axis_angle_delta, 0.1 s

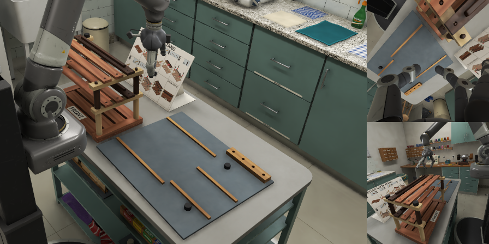R 566 96 358, 0 1 -100, 73 68 0, 35, tips 0 -30 176, 30 124 157, 0 28 178, -30 123 159. Base. Camera -329 -988 1131, 57 57 -59, 74 -67 8

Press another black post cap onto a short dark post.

position: 1.8 -4.9 -0.6; rotation: -0.20 -0.04 -0.98 2.0; gripper: 3.5; thumb: 0.0 0.0 0.0; index: 0.0 0.0 0.0; middle: 0.0 0.0 0.0; ring: 0.0 0.2 -0.2
base: 0.0 0.0 0.0
